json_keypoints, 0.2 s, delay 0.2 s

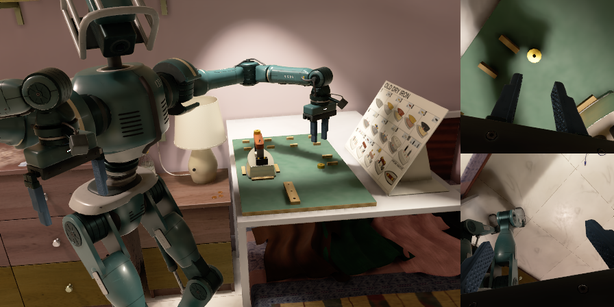R 307 -370 275, 0 0 -100, 0 -100 0, 110. L 430 492 130, 0 0 -100, -41 -91 0, 36. Base. Camera 901 -714 603, -53 76 -38, 83 56 -6
{"right": {"points": [307.1, -369.7, 395.0, 307.2, -304.7, 275.0, 307.2, -434.7, 275.0]}, "left": {"points": [430.2, 492.2, 250.1, 418.4, 466.5, 130.2, 441.4, 517.4, 130.0]}, "base": [0.0, 0.0, 0.000]}

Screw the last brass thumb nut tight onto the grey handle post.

{"right": {"points": [307.0, -369.6, 395.2, 307.1, -304.7, 275.2, 307.2, -434.7, 275.3]}, "left": {"points": [438.9, 495.8, 199.8, 433.1, 468.7, 79.8, 444.7, 523.4, 79.9]}}
